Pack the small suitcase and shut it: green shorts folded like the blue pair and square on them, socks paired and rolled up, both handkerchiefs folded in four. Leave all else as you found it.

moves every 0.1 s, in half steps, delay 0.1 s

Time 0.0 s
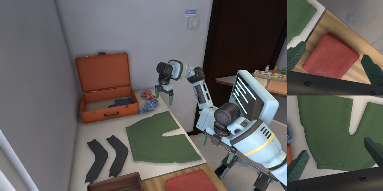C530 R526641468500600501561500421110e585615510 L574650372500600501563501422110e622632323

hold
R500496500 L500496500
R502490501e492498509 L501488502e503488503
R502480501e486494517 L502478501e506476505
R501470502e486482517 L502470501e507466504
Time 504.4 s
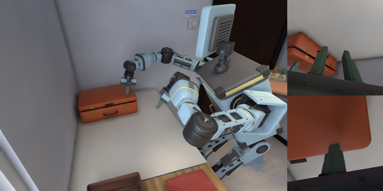C530 R463653515483599496595517524000e539592554 L516635446452585522457500410030e545601358

hold
R499500502
hold
R498500501
hold
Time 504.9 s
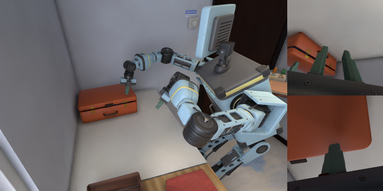C530 R462653515483598496595517524000e539592554 L516635446452585522457500410030e545601358

hold
hold
R500504500
R500510500
R500514500
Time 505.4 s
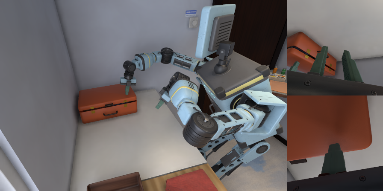C530 R462654515483598496595517524000e539592554 L516635446452585522457500410030e545601358

R500516500
R500518500
R501518502
R500518500
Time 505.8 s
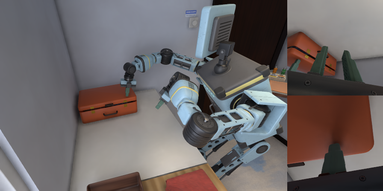C530 R462657515483598496595517524000e539594555 L516635446452585522457500410030e545601358

R500518500
R498522501
R498526501
R499526502
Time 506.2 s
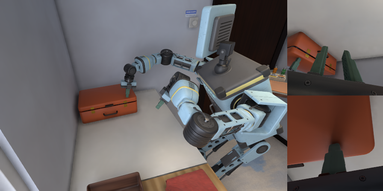C530 R462659515483598495595518524000e538595555 L516635446452585522457500410030e545601358

R499524502
hold
hold
R499498502502500499540
R499478502500500500540
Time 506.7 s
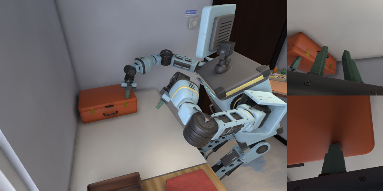C530 R462661514483598495595518524000e538596555 L516635446452585522457500410030e545601358

R503456503499500502540e511474507
R510436499498500507540e517462514
R529444498499500511528
R546456499498500513500
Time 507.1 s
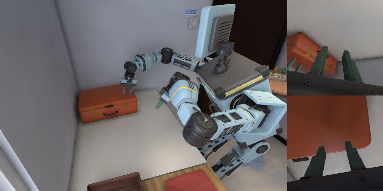C530 R464651515480598495595521524053e542589559 L516635446452585522457500410030e545601358

R556468500496500514500
R558470499497500511500
R560472496499500509500e540478542
R561474496498500507500
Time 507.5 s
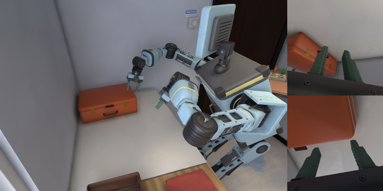C530 R476643514470595493592531523060e551584570 L516635446452585522457500410030e545601358

R564476497498500507500e539500545
R561476500498500507500e534510542
R548480500497500505500
R533486498499500502500
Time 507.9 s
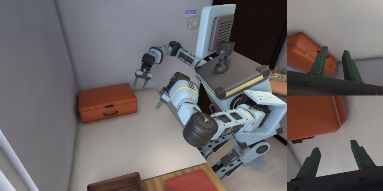C530 R489638514464593491590537523060e559585578 L516635446452585522457500410030e545600358

R518494499e507508510
R506498498500498500500
hold
R498500501500500500500
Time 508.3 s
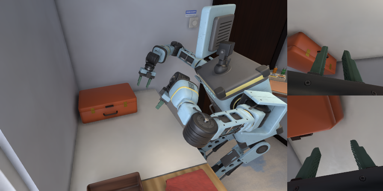C530 R492637513464593491590537523060e560586580 L516635446452585522457500410030e545601358

hold
hold
hold
hold
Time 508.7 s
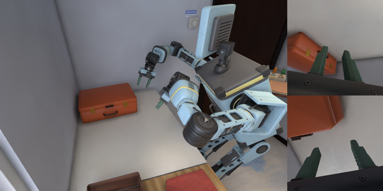C530 R492636513464593491590537523060e560586580 L516635446452585522457500410030e545601358

hold
hold
hold
hold
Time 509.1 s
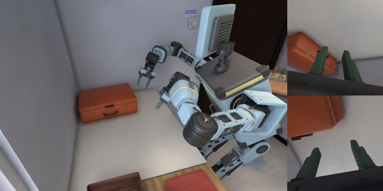C530 R492636514464593491590537523060e560586580 L516635446452585522457500410030e545601358

done
